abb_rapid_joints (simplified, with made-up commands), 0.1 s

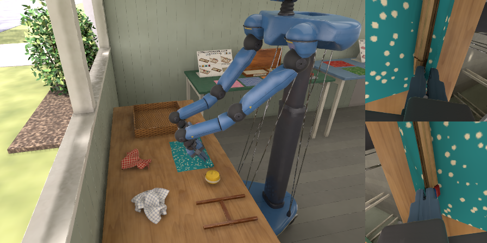R joints -10 33 42 6 -112 -79, 461 -128 39, -61 0 -79, 79 -1 -61, 2. L joints -14 37 34 9 -108 -77, 465 86 39, -62 0 -79, -79 2 62, 7. Torso joints 754. Base. Camera 843 1220 929, -19 -86 -48, -97 22 -2
T_ROB_R: MoveAbsJ [-9.6,32.7,42.5,6.5,-112.3,-79.2], v10, fine, tool0;
T_ROB_R: g_MoveTo 1.9;
T_ROB_L: MoveAbsJ [-13.9,37.4,33.8,9.0,-108.2,-77.0], v10, fine, tool0;
T_ROB_L: g_MoveTo 7.4;
Set_torso [754.1];
Set_base [0.0,0.0,0.0];

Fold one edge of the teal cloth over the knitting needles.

T_ROB_R: MoveAbsJ [-9.7,33.4,41.3,6.3,-111.6,-79.1], v50, fine, tool0;
T_ROB_R: g_MoveTo 4.8;
T_ROB_L: MoveAbsJ [-13.8,37.3,34.4,8.9,-107.8,-77.2], v30, fine, tool0;
T_ROB_L: g_MoveTo 6.6;
Set_base [0.0,0.1,0.0];
